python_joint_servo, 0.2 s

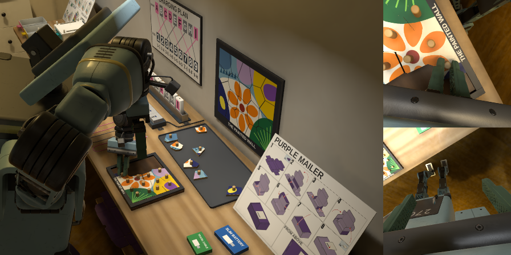R joints 3 136 59 123 147 -91 63, 256 -201 1294, 0 0 -100, 0 -100 0, 110. L joints 45 77 -68 133 75 -62 -65, 225 264 839, -17 -33 -93, -89 45 0, 11. Torso joints 483. Base. Camera 188 -1056 1873, 19 82 -54, 97 -22 0
right.servo_j([0.057, 2.365, 1.022, 2.144, 2.567, -1.590, 1.102])
right.gripper.move(0.110)
left.servo_j([0.789, 1.339, -1.183, 2.328, 1.312, -1.085, -1.139])
left.gripper.move(0.011)
torso.move(0.483)
base.move(0.000, 0.000, 0.000)

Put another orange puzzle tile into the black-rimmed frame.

left.servo_j([0.805, 1.339, -1.203, 2.328, 1.309, -1.080, -1.135])
left.gripper.move(0.007)
